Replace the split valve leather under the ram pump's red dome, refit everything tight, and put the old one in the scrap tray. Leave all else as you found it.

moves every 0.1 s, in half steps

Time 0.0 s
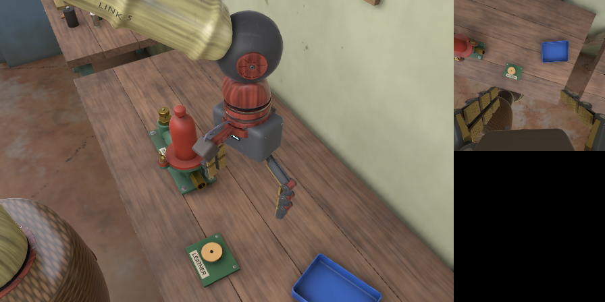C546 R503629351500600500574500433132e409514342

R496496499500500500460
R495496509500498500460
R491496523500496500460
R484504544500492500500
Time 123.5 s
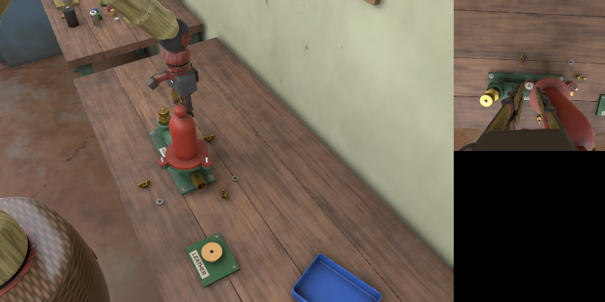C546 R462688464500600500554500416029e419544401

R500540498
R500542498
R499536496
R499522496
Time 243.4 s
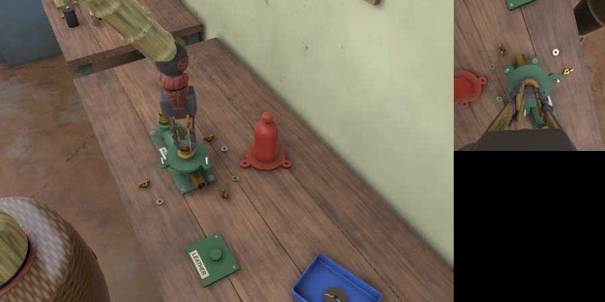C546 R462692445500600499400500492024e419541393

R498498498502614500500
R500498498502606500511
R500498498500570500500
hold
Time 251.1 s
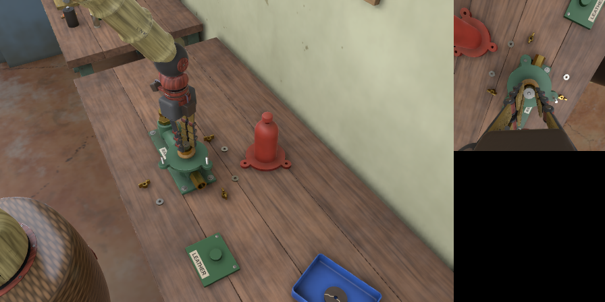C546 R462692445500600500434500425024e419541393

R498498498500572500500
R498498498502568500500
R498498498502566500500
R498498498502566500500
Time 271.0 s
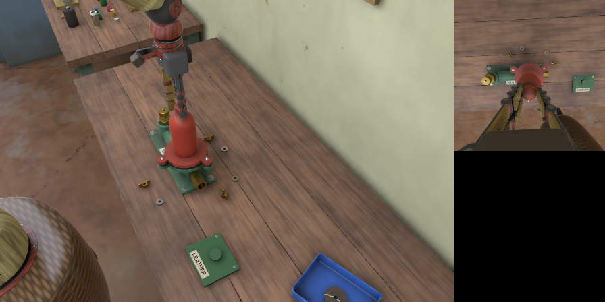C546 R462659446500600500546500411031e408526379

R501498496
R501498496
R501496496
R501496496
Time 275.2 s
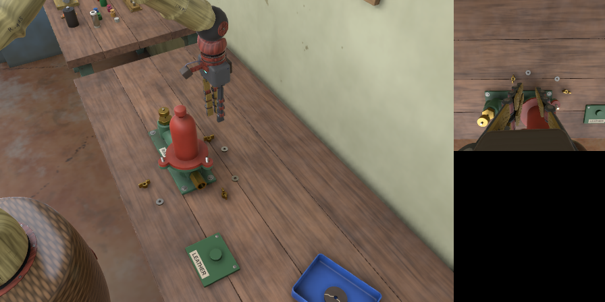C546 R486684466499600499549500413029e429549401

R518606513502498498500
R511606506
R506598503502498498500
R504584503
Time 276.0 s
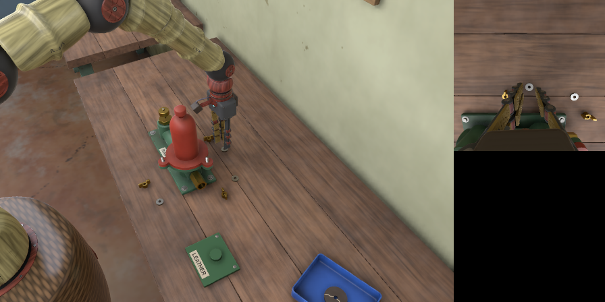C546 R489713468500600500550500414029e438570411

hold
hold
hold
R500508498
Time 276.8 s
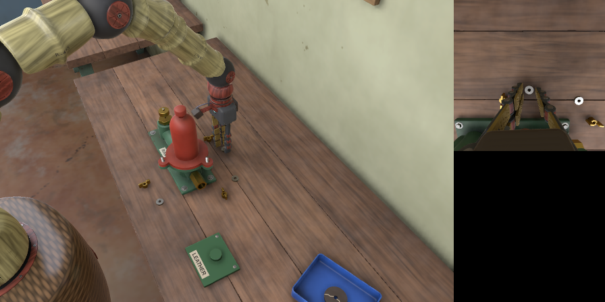C546 R489719468500600500550500414029e439574412

R499516496
R500506498
hold
hold
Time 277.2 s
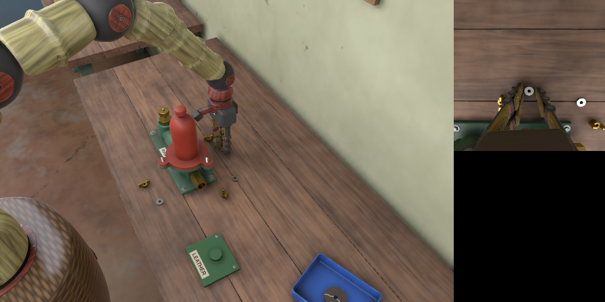C546 R489720468500600500550500414029e440575412

R500500498500500500490
R500500498500500500490
R500500498500500500490
hold
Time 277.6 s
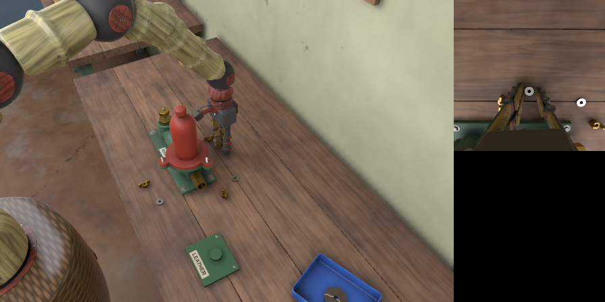C546 R489720468500600500550500414027e440576412

hold
R501500496500500500491
hold
R499500496
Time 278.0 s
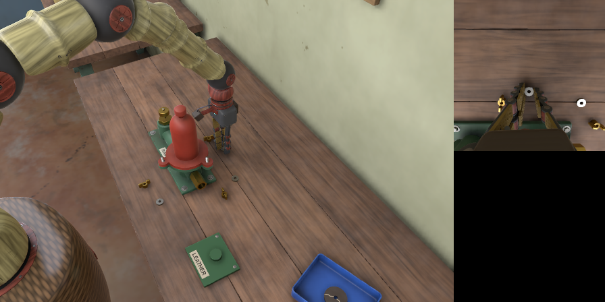C546 R489720469500600500550500414020e440576412

R499500496500500500494
hold
hold
hold
R499484496
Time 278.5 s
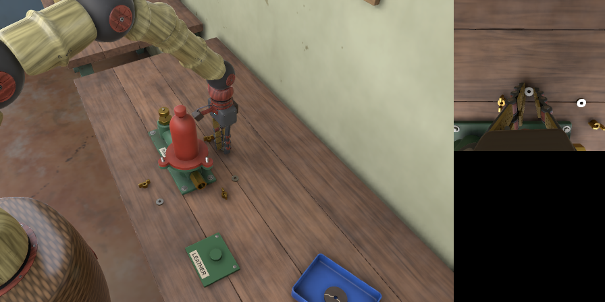C546 R489720468500600500550500414019e440576412

R499466496
R498436498
R495414495
R490394497500498500500
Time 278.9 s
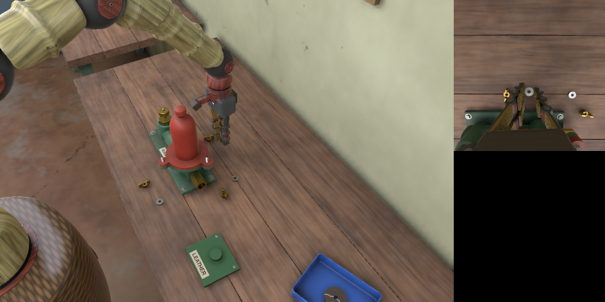C546 R488707468500600500550500414019e437568410

R485388494
R477390495500496500500
R462404495
R432438498500496502500
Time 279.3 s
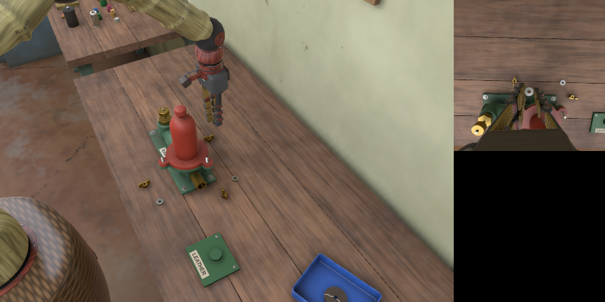C546 R482687468501600501552500415019e430553404

R405472501
R401502488498496502500
R417512474
R448522470
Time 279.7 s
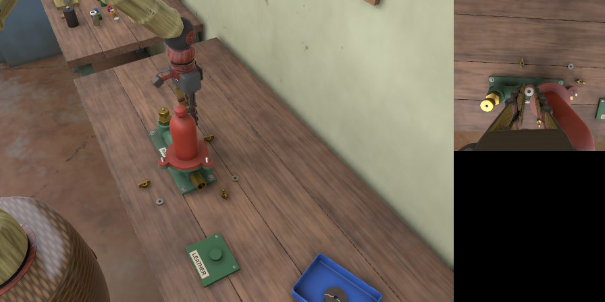C546 R464688465501600500554499416019e420546402

R477524480
R495516491
hold
R500496498
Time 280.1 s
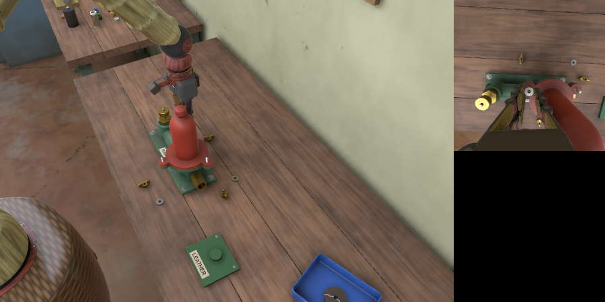C546 R463691464500600500554500416019e420547402

hold
hold
hold
R501500496
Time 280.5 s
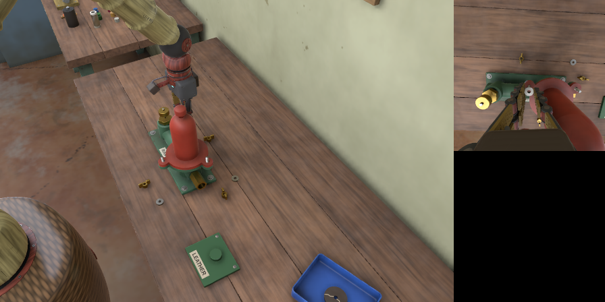C546 R462691464500600500554500416019e419547402

R501504496
R501506496
R500506498
R500508498
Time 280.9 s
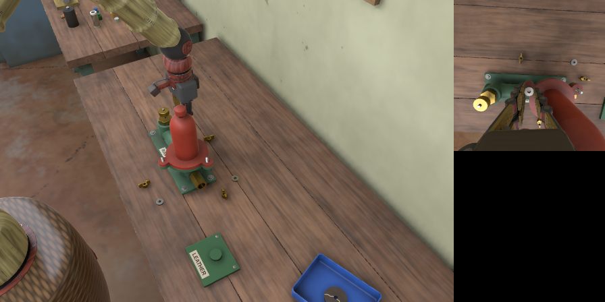C546 R462693464500600500554500416019e420548403

R500508498
R499508496
R499508496
R499508496
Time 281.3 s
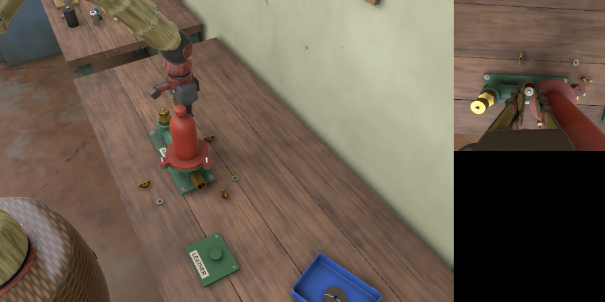C546 R462695464500600500554500416019e420549404

R501508496
R501508496
R501506496
R499502496
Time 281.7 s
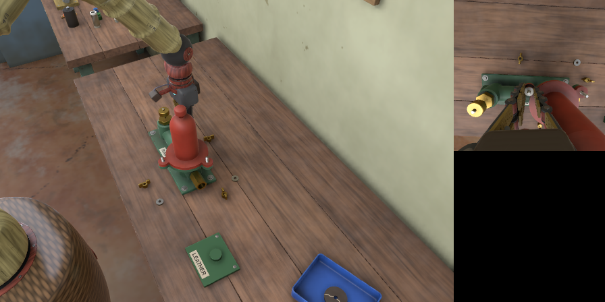C546 R463697464500600500554500416019e421550404

hold
hold
R498496498500500500510
hold
hold
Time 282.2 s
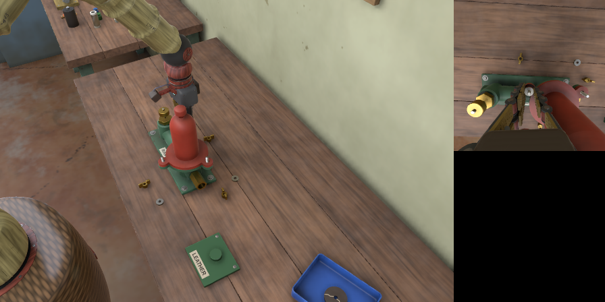C546 R462697464500600500554500416020e421550404

hold
hold
hold
hold
hold
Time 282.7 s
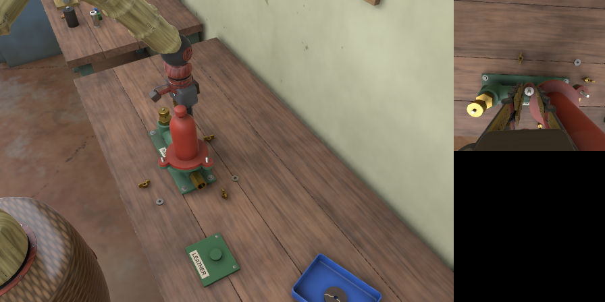C546 R462697464500600500554500416029e421550405

R501484496
R502468498
R511448508502502500500
R521440521500506500494
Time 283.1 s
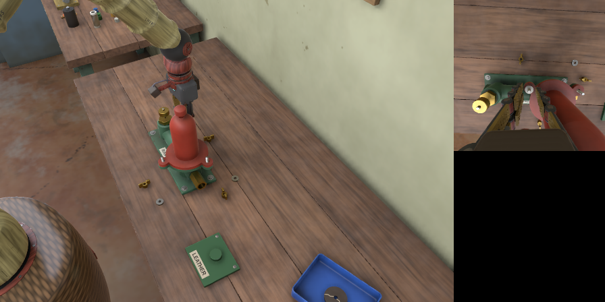C546 R463692464500600500554500416029e420548403

R541454550500512500500
R553486568500518500500
R550538562500522502500
R535576539500522500500
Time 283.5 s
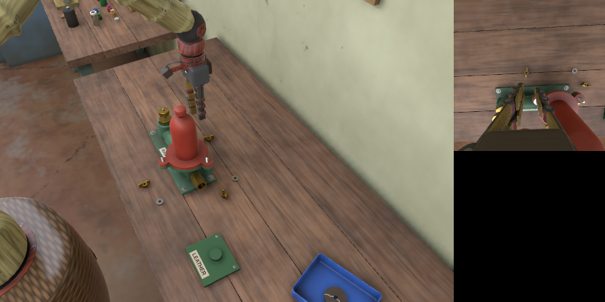C546 R472689476500600500544500410023e425554409

R518590517502520498500
R509580509502516498500
R503558505502510498500
R502540500
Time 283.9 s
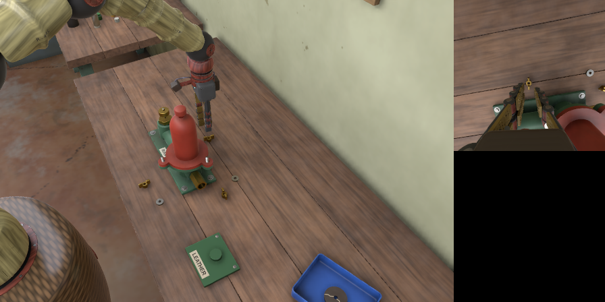C546 R475706480499600499533499406023e429566415

R502516500502502498500
hold
hold
hold
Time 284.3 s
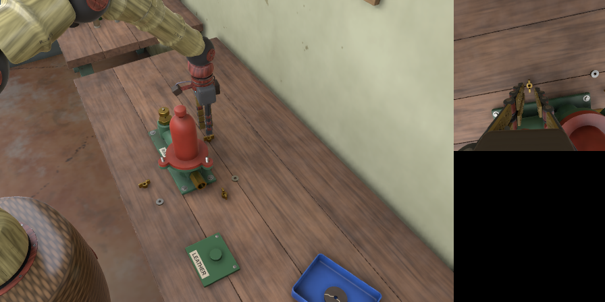C546 R475708480500600500533500405023e430568416

R501498496
hold
hold
R500498498
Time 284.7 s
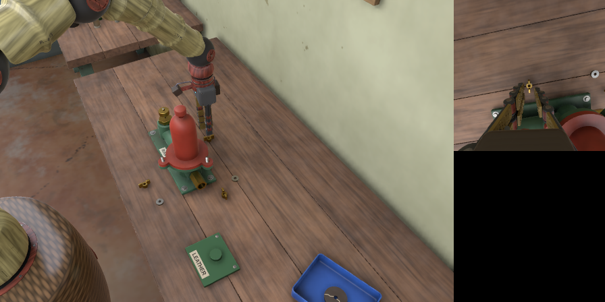C546 R476709480500600500533500405023e430568416

hold
hold
hold
R501510496
R501526496
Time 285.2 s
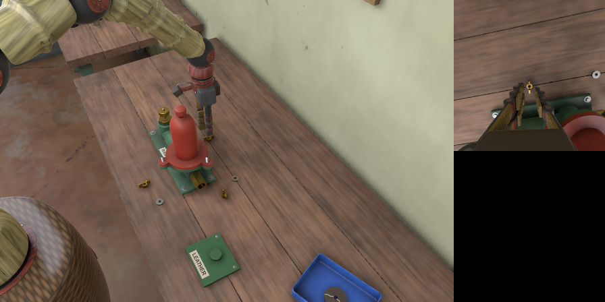C546 R476710480500600500533500405023e430569416

R501542496
R502544498
R500536498
R499522496
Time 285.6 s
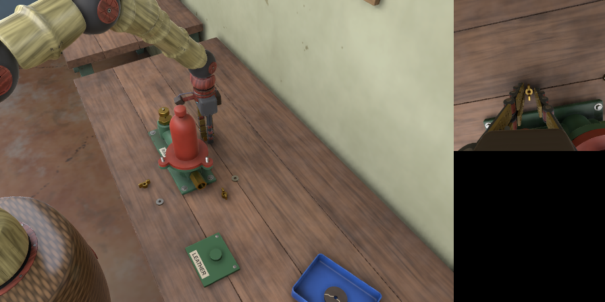C546 R476719480500600499533500405023e432575418

R500506498
hold
hold
R501498496502500500484
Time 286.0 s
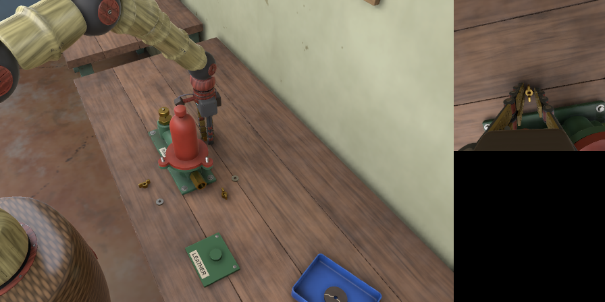C546 R476720480500600500533500405023e432576419

hold
R499496496500500500500
R498496498
hold
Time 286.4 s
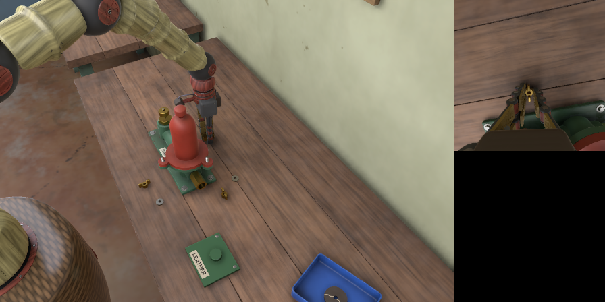C546 R476720480500600500533500405015e432576418

hold
hold
hold
hold
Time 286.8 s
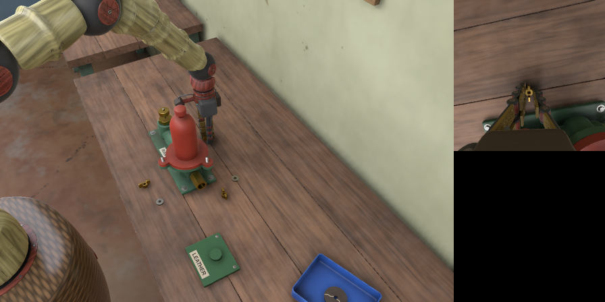C546 R476720480500600500533500405014e432576419

hold
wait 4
R500496498
hold
R498494498
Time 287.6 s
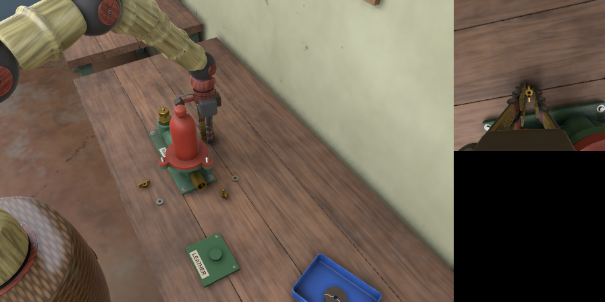C546 R476720480500600500533500405014e432576419

hold
hold
hold
R500486498
R500470498
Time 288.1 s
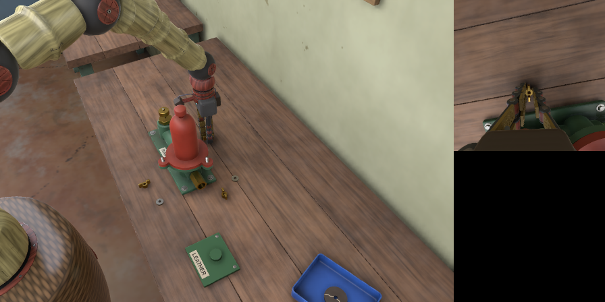C546 R475719480500600500533500405014e432575418

R501446496
R497428492500498500500
R494412489500494500500
R490402486500488500500
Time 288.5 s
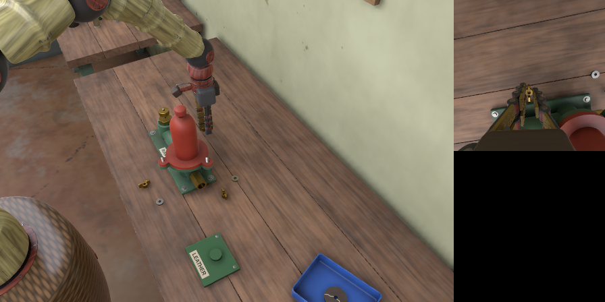C546 R475707479500600500534500406014e429566415

R488396484500484502500
R487400480498482502500
R473426462498480502500
R457456445498480500500
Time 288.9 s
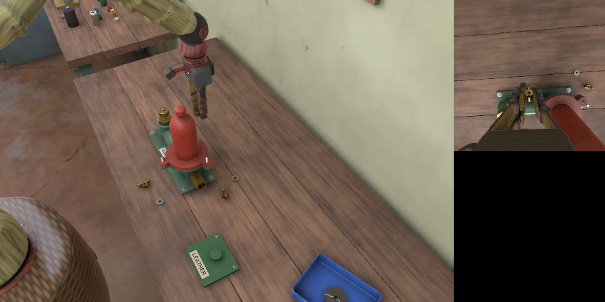C546 R472688475500600500545500411014e424552407

R449488436500484500500
R456502443500488500500
R469518459
R487520480
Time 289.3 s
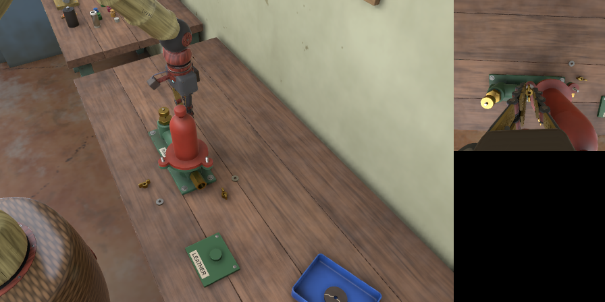C546 R463688465501600501553500415014e419545401

R497516493
hold
R500496498500498500500
hold
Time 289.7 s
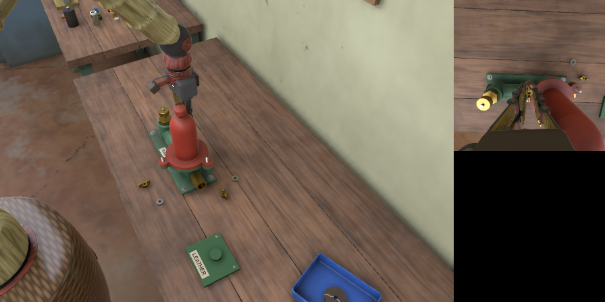C546 R463691464500600500554500416014e419547402

hold
R499496496
R501500494
R501504494
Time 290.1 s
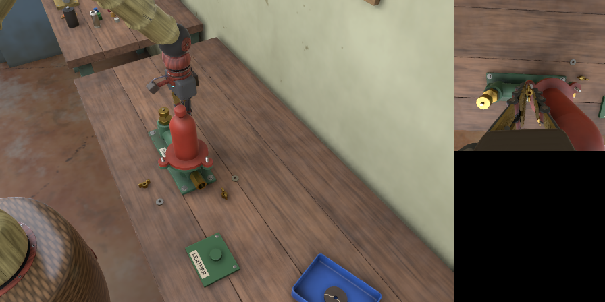C546 R462690464500600500554500416014e419546402

R501506496
R498508498
R498508498
R501508496
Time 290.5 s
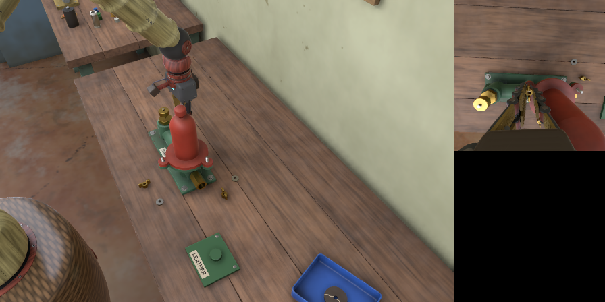C546 R462692464500600500554500416014e420548403

R501512496
R500496498
hold
hold
